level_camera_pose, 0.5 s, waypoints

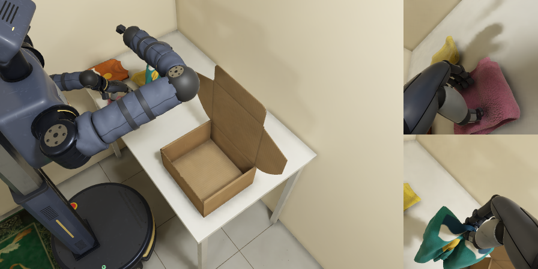R -157 855 949, 1 100 0, 67 -1 74, 0, tips 14 39 124, 23 52 126, 4 52 126, -13 47 122, -28 49 109. L -366 1127 1002, 1 100 1, -81 1 -58, 50, tips 15 -15 124, 21 -79 125, 4 -79 126, -12 -80 122, -27 -82 109. Base. Camera 1933, 0 81 59, 100 0 0
R461714487501600500567499574000t500500500i500500500m500500500r500500500l500500500 L409782501501600501419501442050t500500500i500500500m500500500r500500500l500500500 B500500500

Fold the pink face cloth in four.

Rt503521492i497488495m500493497 L404783507500600500419500442051t498501500m500498501r499501499
